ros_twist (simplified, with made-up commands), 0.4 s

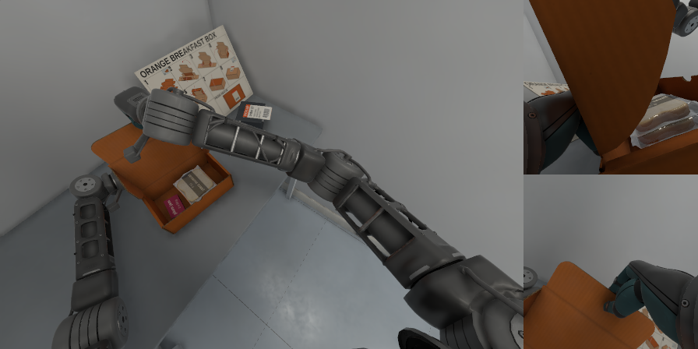R 649 103 1093, 43 20 -88, 80 38 47, 0, tips 15 38 124, 20 53 125, 3 51 125, -13 51 122. L 660 127 854, 3 -61 -79, -36 73 -58, 60, tips 15 -9 125, 21 -84 126, 4 -85 125, -12 -85 122. Base. Camera 221 -27 1435, 45 -20 -87, -41 -91 0

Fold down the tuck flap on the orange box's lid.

right_twist: {linear: {x: -0.104, y: -0.038, z: -0.031}, angular: {x: 0.25, y: -0.51, z: 0.02}}
right_gripper: {position: 0.000}
right_thumb: {thumb_x: 0.000, thumb_y: 0.000, thumb_z: 0.000}
right_index: {index_x: 0.000, index_y: 0.000, index_z: 0.000}
right_middle: {middle_x: 0.000, middle_y: 0.000, middle_z: 0.000}
right_ring: {ring_x: 0.000, ring_y: 0.000, ring_z: 0.000}
left_twist: {linear: {x: 0.000, y: 0.000, z: 0.000}, angular: {x: 0.00, y: 0.00, z: 0.00}}
left_gripper: {position: 0.060}
left_thumb: {thumb_x: 0.000, thumb_y: 0.000, thumb_z: 0.000}
left_index: {index_x: 0.000, index_y: 0.000, index_z: 0.000}
left_middle: {middle_x: 0.000, middle_y: 0.000, middle_z: 0.000}
left_ring: {ring_x: 0.000, ring_y: 0.000, ring_z: 0.000}
cmd_vel: {linear: {x: 0.000, y: 0.000}, angular: {z: 0.000}}
